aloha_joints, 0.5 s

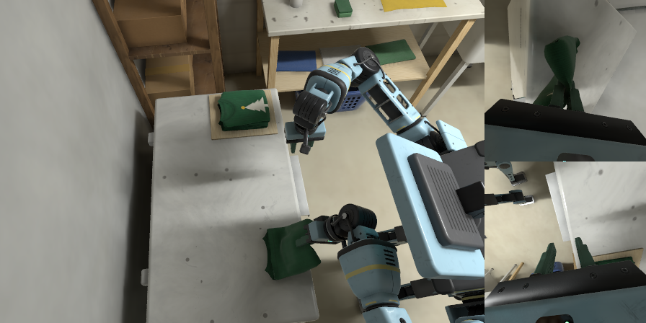R joints 160 53 -99 102 -65 105 -41, 475 -293 1029, -1 0 -100, 100 1 -1, 38. L joints 151 13 -97 108 81 -85 8, 512 -10 965, 56 1 -83, 83 2 56, 8. Torso joints 288. Base. Camera 684 229 1940, -2 -48 -88, -100 9 -3
[2.643, 0.218, -1.689, 1.887, 1.415, -1.480, 0.137, 0.07, 2.786, 0.932, -1.724, 1.776, -1.129, 1.832, -0.707, 0.35, 0.288, 0.000, 0.000, 0.000]

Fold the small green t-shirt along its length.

[2.631, 0.191, -1.572, 1.510, 1.718, -1.609, -0.221, 0.07, 2.790, 0.983, -1.717, 1.791, -1.134, 1.859, -0.735, 0.36, 0.288, 0.000, 0.000, 0.000]
